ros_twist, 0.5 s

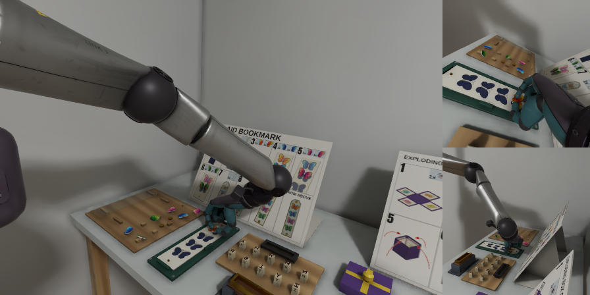R 579 -139 13, -15 22 -96, 47 87 13, 3, tips 18 33 106, 18 58 108, 7 44 66, -10 42 59, -21 41 54. Base. Camera -6 -306 423, 93 25 -26, 27 -96 4

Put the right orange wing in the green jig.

twist: {linear: {x: -0.001, y: 0.000, z: -0.004}, angular: {x: -0.01, y: -0.01, z: 0.02}}
gripper: {position: 0.000}
thumb: {thumb_x: 0.000, thumb_y: 0.000, thumb_z: 0.000}
index: {index_x: 0.000, index_y: 0.000, index_z: 0.000}
middle: {middle_x: 0.000, middle_y: 0.000, middle_z: 0.001}
ring: {ring_x: 0.000, ring_y: 0.000, ring_z: 0.000}
little: {little_x: -0.001, little_y: 0.000, little_z: 0.002}
cmd_vel: {linear: {x: 0.000, y: 0.000}, angular: {z: 0.000}}
